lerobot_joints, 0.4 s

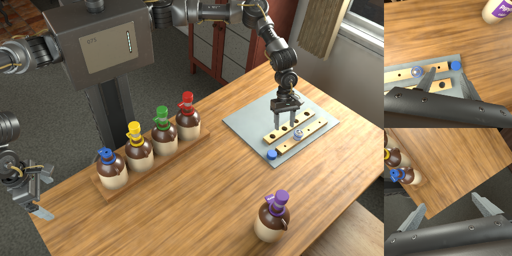R joints 127 39 -133 73 -69 42 -131, 601 -394 390, 7 25 -97, 97 -26 0, 110. L joints 98 59 -121 75 -44 10 -86, 622 526 171, 39 -13 -91, -30 -95 0, 57. Torso joints 759. Base. Camera 1208 -290 1234, -55 34 -76, 52 85 0
{"right_j1.pos": 127.3, "right_j2.pos": 38.8, "right_j3.pos": -132.8, "right_j4.pos": 73.4, "right_j5.pos": -69.1, "right_j6.pos": 42.4, "right_j7.pos": -131.3, "right_grip.pos": 100, "left_j1.pos": 98.5, "left_j2.pos": 58.7, "left_j3.pos": -121.1, "left_j4.pos": 75.3, "left_j5.pos": -43.6, "left_j6.pos": 9.6, "left_j7.pos": -86.0, "left_grip.pos": 52, "t1.pos": 759.5, "forward.pos": 0.0, "left.pos": 0.0, "turn_left.pos": 0.0}

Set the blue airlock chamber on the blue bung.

{"right_j1.pos": 127.2, "right_j2.pos": 38.9, "right_j3.pos": -132.8, "right_j4.pos": 73.5, "right_j5.pos": -69.0, "right_j6.pos": 42.3, "right_j7.pos": -131.2, "right_grip.pos": 100, "left_j1.pos": 90.0, "left_j2.pos": 54.9, "left_j3.pos": -124.5, "left_j4.pos": 52.0, "left_j5.pos": -35.9, "left_j6.pos": 22.0, "left_j7.pos": -88.8, "left_grip.pos": 52, "t1.pos": 760.8, "forward.pos": -0.1, "left.pos": 0.0, "turn_left.pos": 0.0}
